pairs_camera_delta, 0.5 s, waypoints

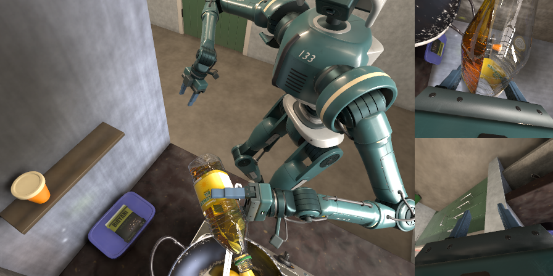R -90 -174 1077, -41 63 66, 55 75 -37, 60. L 20 153 593, -100 -1 1, 0 -64 -77, 81. Camera 896, 2 -61 -79

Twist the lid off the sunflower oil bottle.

R: position x=-3 y=-14 z=+5 rotation rx=-0.1 ry=-1.0 rz=+1.0 | L: position x=+1 y=+0 z=+0 rotation rx=-0.4 ry=-0.2 rz=+0.1 grip=-8
